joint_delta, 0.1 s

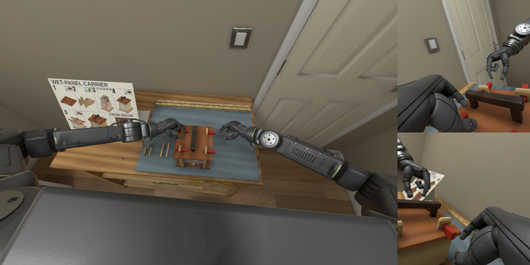R joints 33 52 -69 103 95 -12 -19, 451 -79 166, -1 58 -82, 76 53 37, 12, tips 12 22 105, 13 57 106, 5 36 62, -9 34 55, -18 33 50. L joints 52 63 -94 112 18 2 67, 424 109 191, 0 -57 -82, -77 52 -36, 13, tips 13 -22 105, 12 -57 106, 5 -36 62, -8 -34 55, -18 -33 50. Torso joints 907. Base. Head 5 60. Camera 121 4 740, 50 4 -87, 9 -100 0

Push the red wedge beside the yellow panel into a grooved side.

R489478500473530505454499t500500500i500500500m500500500r500500500l499500500 L456458531451492506486499t500500500i500500500m500500500r500500500l501500499
